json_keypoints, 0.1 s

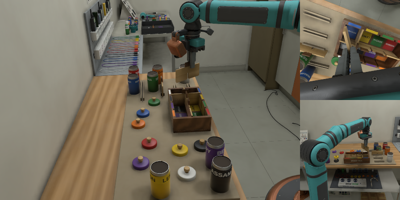R 675 -133 1050, 0 0 -100, -77 64 0, 4. Camera 497 961 1466, 29 -84 -47, -95 -30 -5
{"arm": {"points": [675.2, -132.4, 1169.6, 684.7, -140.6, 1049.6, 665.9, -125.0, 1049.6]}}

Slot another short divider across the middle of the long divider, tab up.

{"arm": {"points": [666.2, -95.4, 1169.9, 672.9, -103.4, 1050.0, 660.2, -87.4, 1049.9]}}
